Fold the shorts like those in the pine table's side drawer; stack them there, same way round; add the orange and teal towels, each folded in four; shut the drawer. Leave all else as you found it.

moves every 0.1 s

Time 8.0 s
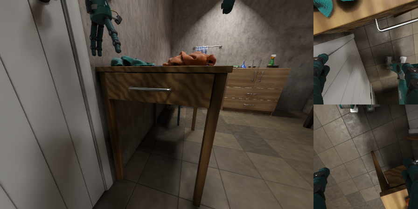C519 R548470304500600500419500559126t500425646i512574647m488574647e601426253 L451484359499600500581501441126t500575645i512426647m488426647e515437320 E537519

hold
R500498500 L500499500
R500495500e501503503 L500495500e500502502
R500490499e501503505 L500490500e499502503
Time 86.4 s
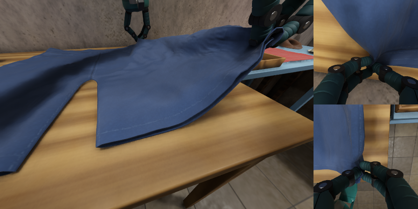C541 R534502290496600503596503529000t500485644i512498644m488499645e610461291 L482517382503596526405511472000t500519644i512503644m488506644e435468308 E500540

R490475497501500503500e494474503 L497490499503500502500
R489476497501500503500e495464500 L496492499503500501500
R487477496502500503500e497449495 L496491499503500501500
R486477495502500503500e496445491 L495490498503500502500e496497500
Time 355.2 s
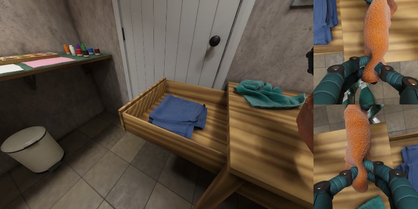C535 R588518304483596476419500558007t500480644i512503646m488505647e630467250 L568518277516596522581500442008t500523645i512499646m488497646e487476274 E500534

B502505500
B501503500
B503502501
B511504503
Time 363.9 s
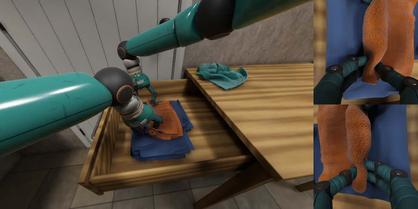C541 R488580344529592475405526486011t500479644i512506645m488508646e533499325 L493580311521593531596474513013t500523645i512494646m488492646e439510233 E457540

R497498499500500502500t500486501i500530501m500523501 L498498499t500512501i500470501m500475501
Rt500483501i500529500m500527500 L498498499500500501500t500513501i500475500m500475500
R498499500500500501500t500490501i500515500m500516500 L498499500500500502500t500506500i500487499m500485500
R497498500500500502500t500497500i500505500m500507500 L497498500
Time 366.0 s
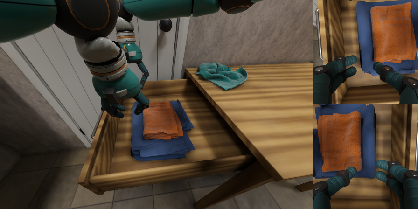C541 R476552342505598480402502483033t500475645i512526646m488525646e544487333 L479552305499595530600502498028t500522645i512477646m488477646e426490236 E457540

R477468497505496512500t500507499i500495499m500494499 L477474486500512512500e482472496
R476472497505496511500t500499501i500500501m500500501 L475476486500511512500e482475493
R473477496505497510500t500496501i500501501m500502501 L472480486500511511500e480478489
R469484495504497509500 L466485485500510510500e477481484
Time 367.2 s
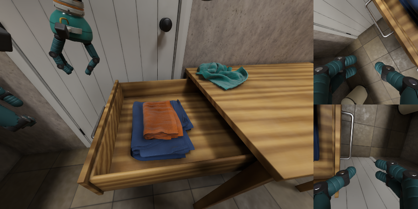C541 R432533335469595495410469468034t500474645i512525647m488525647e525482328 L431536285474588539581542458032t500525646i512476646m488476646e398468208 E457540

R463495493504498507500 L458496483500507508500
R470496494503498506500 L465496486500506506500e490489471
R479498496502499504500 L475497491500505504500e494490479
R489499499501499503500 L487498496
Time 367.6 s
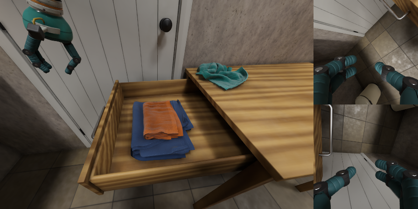C541 R419532332461592498414463465034t500474645i512525647m488525647e516482323 L416534279470586542572549451032t500525646i512476646m488476646e393464195 E457540

hold
R501501500500500500500
hold
B499500500
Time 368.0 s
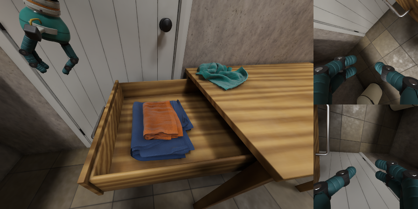C541 R418532332460592498415462464034t500474645i512525647m488525647e516482323 L415534279470586542572549451032t500525646i512476646m488476646e393464194 E457540

R500500500 B494497497
B486492492
L502499500501500501500 B475486485
B464481480
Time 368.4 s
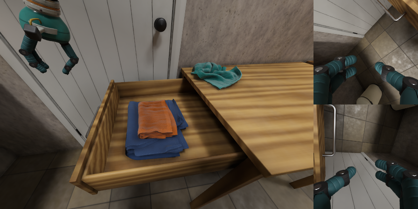C541 R418532332461592498414463464034t500474645i512525647m488525647e517482322 L415535279470585542572550451032t500525646i512476646m488476646e394464194 E457540

B456477475
B449473472
B445471469
B442470468
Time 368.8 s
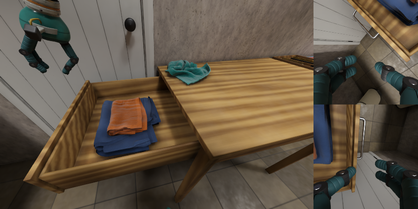C541 R418532332461592498414463464034t500474645i512525647m488525647e516482323 L415534279469585542571550451032t500525646i512476646m488476646e393464194 E457540

L501499499 B441470467
B443471468
B447473470
B453475473
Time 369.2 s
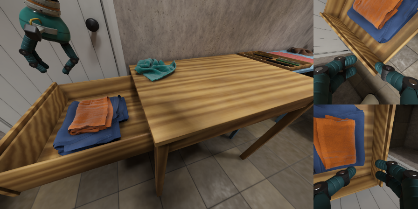C541 R418531332460592499415462464034t500474645i512525647m488525647e515482323 L414534279469585542571550451032t500525646i512476646m488476646e392464194 E457540

B460479477
B469483482
B478488488
B489494494
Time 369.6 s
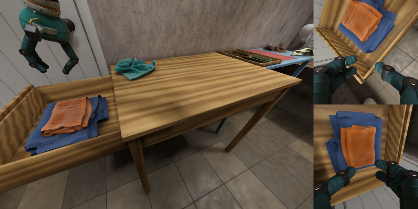C541 R418531332460592499415462464034t500474645i512525647m488525647e515482323 L414534279469585542571550451032t500525646i512476646m488476646e392464194 E457540

B498498498
B502497498
B503493497
B504488495
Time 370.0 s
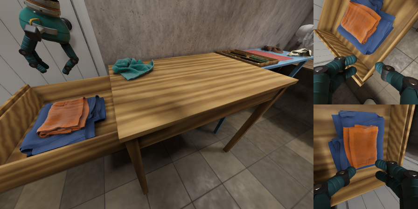C541 R418532332461592499414463464034t500474645i512525647m488525647e516482323 L415535279469585542572550451032t500525646i512476646m488476646e394464194 E457540

B505483493
B506480491
B507477490
B508474489
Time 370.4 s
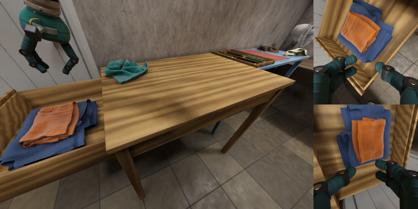C541 R418532332460592499414463464034t500474645i512525647m488525647e516482323 L415534279469585543571550451032t500525646i512476646m488476646e393464194 E457540

B509471487
B510469486
B511466485
B511464485
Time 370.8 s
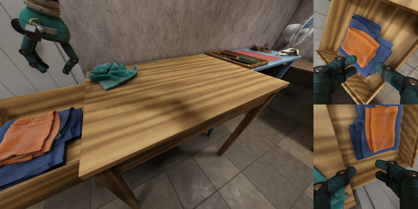C541 R418531332460592499414463464034t500474645i512525647m488525647e516482323 L415534279469585543571550451032t500525646i512476646m488476646e393464194 E457540

B512463484
B512462483
B512462483
B512461483
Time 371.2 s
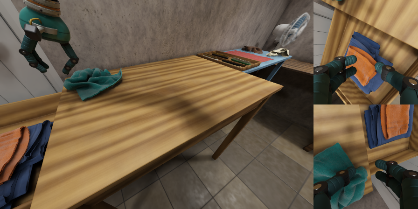C541 R418532332460592498414462464034t500474645i512525647m488525647e516482323 L415534279469585542571550451032t500525646i512476646m488476646e393464194 E457540

B513461483
B513462483
B512463484
B511464485
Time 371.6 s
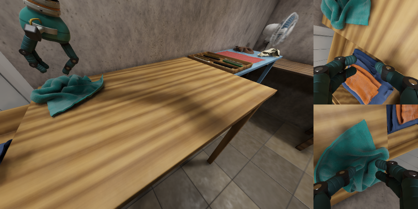C541 R418532332460592498414462464034t500474645i512525647m488525647e516482322 L415534279469585542571550451032t500525646i512476646m488476646e393464194 E457540

B511465485
B510468486
B509470487
B509473488
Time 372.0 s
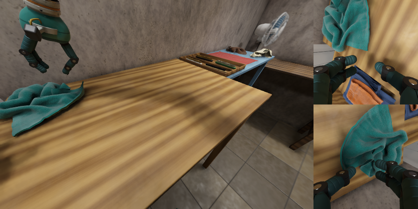C541 R418532332460592498415462464034t500474645i512525647m488525647e516482322 L415534279469585542571550451032t500525646i512476646m488476646e393464194 E457540

B508476489
L500500500 B507480491
B506483493
B504487494
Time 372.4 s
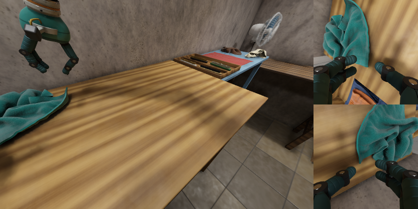C541 R418532332460592498415462464034t500474645i512525647m488525647e516482322 L415534279469585542571550451032t500525646i512476646m488476646e393464194 E457540

B503490495
B502494497
hold
hold
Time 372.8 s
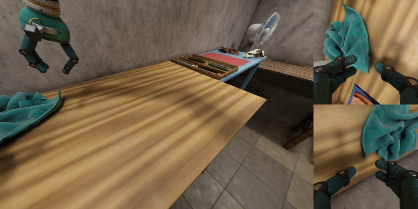C541 R418532332460592498415462464034t500474645i512525647m488525647e516482322 L415534279469585542571550451032t500525646i512476646m488476646e393464194 E457540

hold
hold
hold
hold
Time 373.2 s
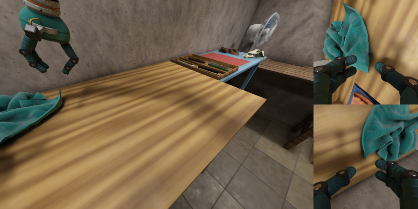C541 R418532332460592499414463464034t500474645i512525647m488525647e516482323 L415534279469585542571550451032t500525646i512476646m488476646e393464194 E457540

hold
hold
E511499
E536496
E570492
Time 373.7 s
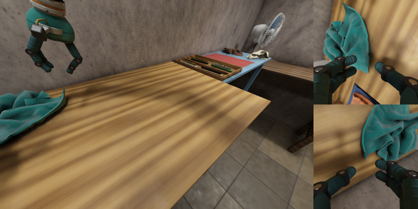C540 R423532336460592500413463468034t500474645i512525647m488525647e520482322 L417534283471585544569550448032t500525646i512476646m488476646e391464199 E460540

E602488
E623486
E629485
E619486
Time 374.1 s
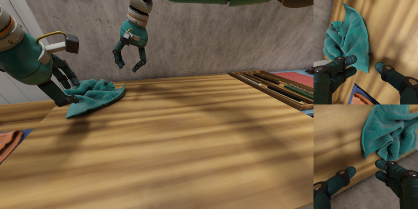C537 R479533359465592518408463511034t500474645i512525647m488525647e560483302 L450536314494585552538550422032t500525646i512476646m488476646e389465251 E487537

E593489
E558493
hold
hold
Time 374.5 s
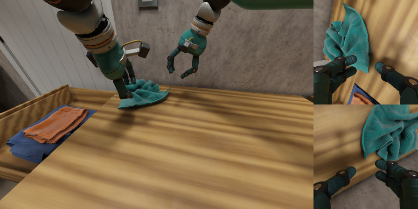C535 R521534359472592528416463540034t500474645i512525647m488525647e580484280 L479536326511585551512550414032t500525646i512476646m488476646e402466285 E505534

hold
hold
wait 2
R499503501 L500502500
R497507502501500499500 L499504500501500500500
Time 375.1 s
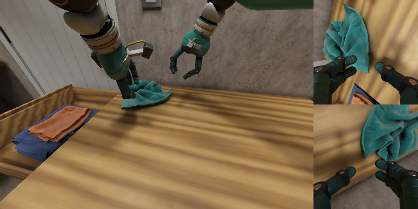C535 R523534358473592529417462541034t500474645i512525647m488525647e580484279 L481537326512585551511550414032t500525646i512476646m488476646e403466286 E506534

R496511503502500499500 L498507500
R495513503502500499500 L498509500502501500500
R495514504502500498500 L498510500
R494514504502500498500 L498510500502501499500
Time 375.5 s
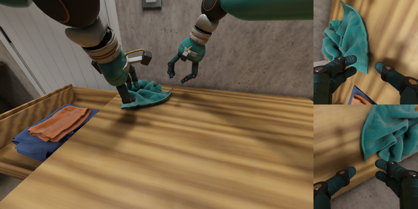C535 R521539360475592531416463540034t500474645i512525647m488525647e577487279 L480540326512584553510552415032t500525646i512476646m488476646e402469286 E506534

R494514504503500499500 L498509501502501499500
R495515504503500499500 L497509500502501500500
R494515504502499498500 L498509500
R495515504502499498500 L498509500502501500500
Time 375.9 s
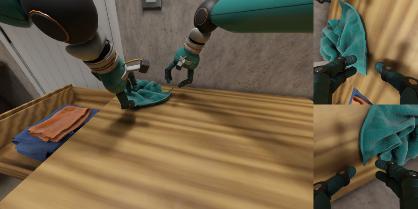C535 R519546362477591534415464538034t500474645i512525647m488525647e574489279 L479544326513582555509554417032t500525646i512476646m488476646e401472285 E506534

R494515504502500499500 L498510500
R495516503 L498510500502500499500
R495514504 L498509501502500499500
R496515504 L497510500502501500500
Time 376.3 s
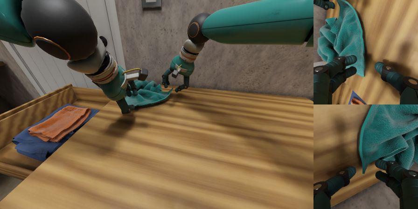C535 R516552363477591536414464537034t500474645i512525647m488525647e569492279 L478548326514581557509556418032t500525646i512476646m488476646e400475284 E506534

R496515504 L498509500
R496515503 L498509500501501500500
R496512502 L498507500501501499500e499503499
R497509502 L499506500e499501499
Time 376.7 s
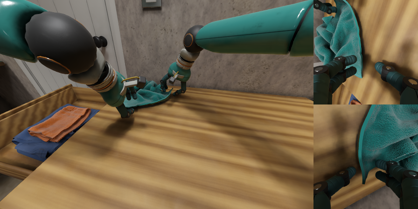C535 R515558365477591536414464537034t500474645i512525647m488525647e564494279 L477552326515580558508558419032t500525646i512476646m488476646e399478283 E506534

L500502500501500500500
R500502500 L500501500
hold
R500502500t500499501
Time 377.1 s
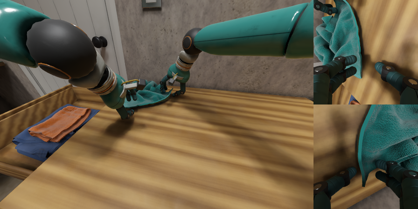C535 R514559365478591536414464537033t500475645i512525647m488525647e563494279 L477553326515579559508559419032t500525646i512476646m488476646e399478283 E506534

Rt500502501i500496500m500496500
R499501499t500503501i500495500m500495500
R498501498t500504500i500495500m500495500
Rt500505500i500495500m500495500
R499500498t500504500i500495500m500495500
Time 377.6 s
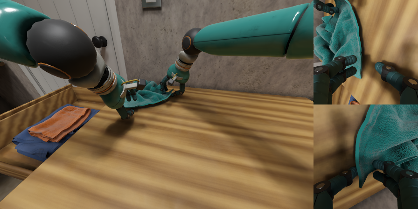C535 R514559364478591536414464537023t500480645i512519647m488520647e563495279 L477553326515579559508559419032t500525646i512476646m488476646e399478283 E506534

Rt500504500i500495500m500495500
Rt500504500i500495500m500495500
R500501500t500504500i500495500m500495500
Rt500504500i500495500m500495500
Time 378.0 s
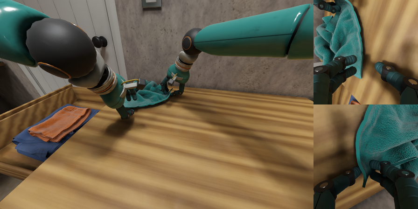C535 R514559364478591536414464537012t500485645i512513647m488514647e564495279 L477553326515579559508559419032t500525646i512476646m488476646e399478283 E506534

R500501500t500504500i500495500m500495500
Rt500504500i500495500m500495500
Rt500504500i500495500m500495500
Rt500504500i500495500m500494500
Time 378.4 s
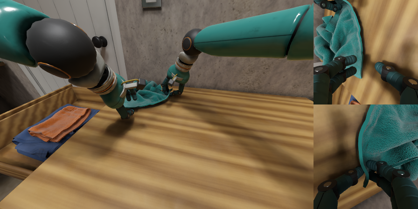C535 R514559364477591536414464537002t500489645i512508647m488508647e564495279 L477553326515579559508559419032t500525646i512476646m488476646e399478283 E506534

Rt500504500i500494500m500494500
Rt500505500i500494499m500494499
Rt500502499i500496499m500496499
Rt500513494i500489495m500489495
Rt500522488i500481491m500481491
Rt500529482i500476486m500476486
Ri500477487m500477487
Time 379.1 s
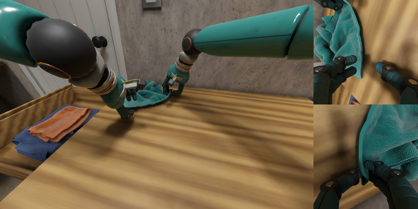C535 R514559364477591536414464537000t500492645i512504647m488503647e564495279 L477553326515579559508559419032t500525646i512476646m488476646e399478283 E506534

Rt500528483
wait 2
R501497499500503500500
R502492498500506500500
R504488496500509500500
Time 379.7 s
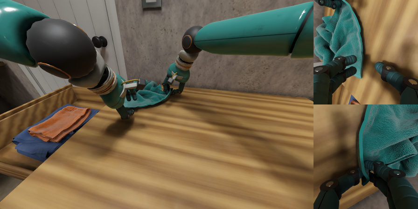C535 R514557363480591537417464542000t500492645i512504647m488503647e565495279 L477553326515579559508559419032t500525646i512476646m488476646e399478283 E506534

R504485495499512500500
R505484494499514501500
R504485494499514501500
R505488493499514501500e511493501
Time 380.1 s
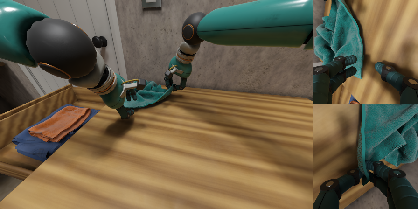C535 R516551361486591539427464558000t500492645i512504647m488503647e570493279 L477553326515579559508559419032t500525646i512476646m488476646e399478283 E506534

R504489492499513501500
R505491491499513501500
R504490491500514501500
R505491490500514501500
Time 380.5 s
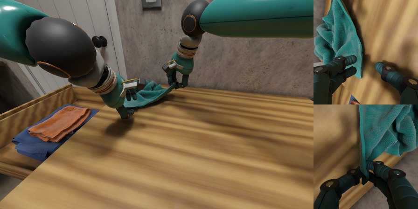C535 R519546357493591541441463572000t500492645i512504647m488503647e574491279 L477552326515579559508559419032t500525646i512476646m488476646e399478283 E506534

R505491490499513501500
R505491491499513501500
R505491491500514501500
R505492491500514501500
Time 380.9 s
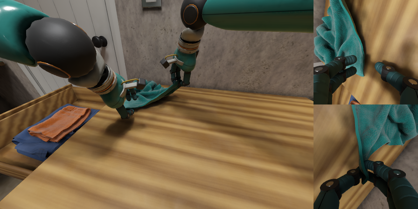C535 R521543353500591542457462582000t500492645i512504647m488503647e577490278 L477552326515579559508559419032t500525646i512476646m488476646e399478283 E506534

R504492491499513501500
R503493493499511501500
R503495495500508501500
hold
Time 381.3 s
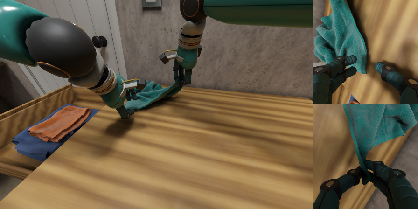C535 R523540350504591541470462588000t500492645i512504647m488503647e578490278 L477552326515579559508559419032t500525646i512476646m488476646e399478283 E506534

R501499499
hold
hold
hold
hold
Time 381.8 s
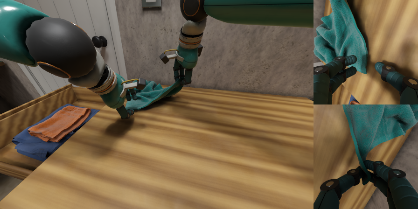C535 R523540350504591541470462588000t500492645i512504647m488503647e578490278 L477552326515579559508559419032t500525646i512476646m488476646e399478283 E506534

L505503502502500499500t500502500i500498501m500498500
L511506504504501499500
L513507504505501499500i500498500
L512506504505501499500
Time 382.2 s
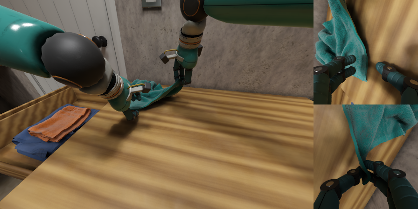C535 R523540350504591541470462588000t500492645i512504647m488503647e578490278 L481555328517576563508563423036t500527646i512474647m488474647e402482284 E506534

L513507504505501499500
L512507504505501500500
L509505505
L506502508
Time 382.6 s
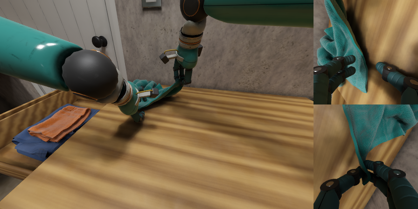C535 R523540350504591541470462588000t500492645i512504647m488503647e578490278 L486557330517572567507567426036t500527646i512474646m488474647e406486285 E506534

L504501510e505497503
L503502509e505497502
L501501510e503498501
L500501511e501499501
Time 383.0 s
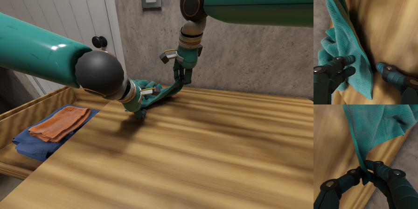C535 R523540350504591541470462588000t500492645i512504647m488503647e578490278 L487558334517572567507567426036t500527646i512474646m488474647e408486286 E506534

L499501511e501499501
L499500512e501498501
L499499512e501497501
L498500511e500498501
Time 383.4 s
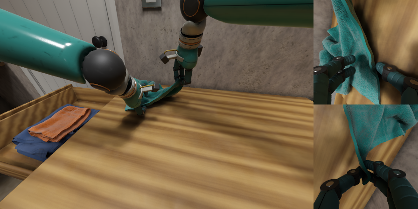C535 R523540350504591541470462588000t500492645i512504647m488503647e578490278 L486558339518572567507567426036t500527646i512474646m488474647e409485287 E506534

L495500506e497498499
L491500502e493498498
L490500499e491498497
R500501500 L490501498e491499496
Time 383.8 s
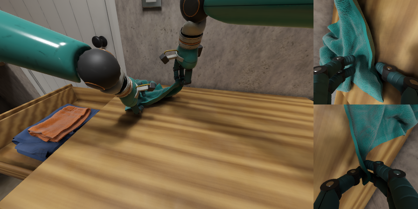C535 R523540350504591541470462588000t500492645i512504647m488503647e578490278 L483558340517572567507567426036t500527646i512474646m488474647e407484286 E506534

L489499499e490497496
L490500499e491497496
L490501499e491498496
L489499500e491497496
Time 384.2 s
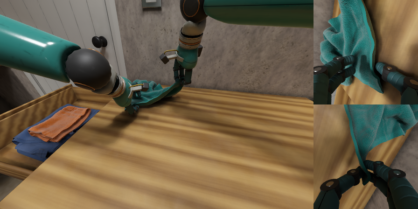C535 R523540350504591541470462588000t500492645i512504647m488503647e578490278 L478558340518572567507567426036t500527646i512474646m488474647e403483284 E506534

L489500499e491498496
L490501498e492498496
hold
L498500500
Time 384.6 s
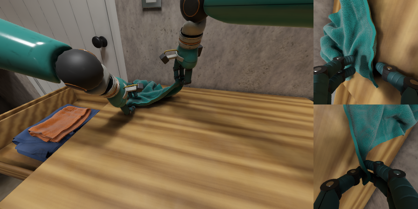C535 R523540350504591541470462588000t500492645i512504647m488503647e578490278 L475558339518572567507567426036t500527646i512474646m488474647e400482283 E506534

hold
hold
hold
L500500501495500500500
L500501502490500501500
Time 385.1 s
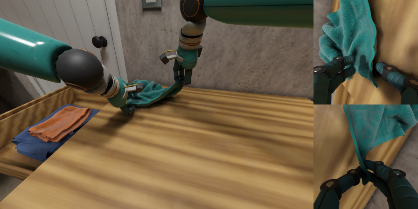C535 R523540350504591541470462588000t500492645i512504647m488503647e578490278 L475558339517574565507565424036t500527646i512474646m488474647e400482283 E506534

L499501503488501501500
L499502503487501501500
L499502503487500501500
L500502503488500501500
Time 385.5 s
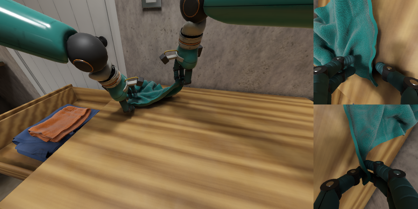C535 R523540350504591541470462588000t500492645i512504647m488503647e577490278 L474559340517585550506550414035t500526646i512474646m488474647e403476285 E506534

L500502503488501501500
L499502503487501501500t500502500e510489506
L499502502487500501500
L499502502489500501500
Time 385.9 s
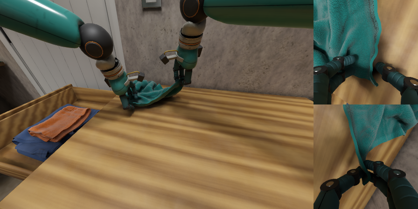C535 R523540350504591541470462588000t500492645i512504647m488503647e577490278 L474560341516593534505533406035t500526645i512474646m488474647e407472288 E506534

L500501501493500500500
hold
L500500500t500502500
hold
Lt500497500i500504500m500504500
